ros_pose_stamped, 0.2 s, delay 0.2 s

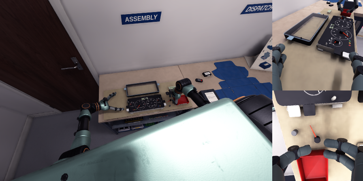R 363 -431 45, 5 -1 -100, 98 -20 5, 22, tips 0 -20 130, 12 19 131, -12 18 130. L 478 -5 78, 15 -89 -42, -99 -16 0, 126, tips 0 75 145, 12 -74 147, -12 -74 147. Base. Head -20 60. Camera 115 -25 828, 47 -17 -87, -34 -94 0
right_pose: {position: {x: 0.3629, y: -0.4315, z: 0.0455}, orientation: {x: 0.775, y: 0.631, z: 0.016, w: 0.020}}
right_gripper: {position: 0.0219}
right_thumb: {thumb_x: 0.0000, thumb_y: -0.0203, thumb_z: 0.1298}
right_index: {index_x: 0.0115, index_y: 0.0193, index_z: 0.1309}
right_middle: {middle_x: -0.0115, middle_y: 0.0181, middle_z: 0.1303}
left_pose: {position: {x: 0.4779, y: -0.0054, z: 0.0782}, orientation: {x: 0.643, y: -0.547, z: 0.410, w: 0.347}}
left_gripper: {position: 0.1261}
left_thumb: {thumb_x: 0.0000, thumb_y: 0.0749, thumb_z: 0.1452}
left_index: {index_x: 0.0115, index_y: -0.0741, index_z: 0.1465}
left_middle: {middle_x: -0.0115, middle_y: -0.0741, middle_z: 0.1465}
base: {forward: 0.0000, left: 0.0000, turn_left: 0.000}
head: {pan: -0.350, tilt: 1.046}

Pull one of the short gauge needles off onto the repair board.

right_pose: {position: {x: 0.3766, y: -0.3543, z: 0.0617}, orientation: {x: 0.877, y: 0.481, z: 0.012, w: 0.022}}
right_gripper: {position: 0.0217}
right_thumb: {thumb_x: 0.0000, thumb_y: -0.0200, thumb_z: 0.1299}
right_index: {index_x: 0.0115, index_y: 0.0195, index_z: 0.1308}
right_middle: {middle_x: -0.0115, middle_y: 0.0185, middle_z: 0.1302}
left_pose: {position: {x: 0.4780, y: -0.0052, z: 0.0781}, orientation: {x: 0.643, y: -0.547, z: 0.409, w: 0.347}}
left_thumb: {thumb_x: 0.0000, thumb_y: 0.0752, thumb_z: 0.1451}
base: {forward: 0.0000, left: 0.0001, turn_left: 0.000}
head: {pan: -0.349, tilt: 1.046}
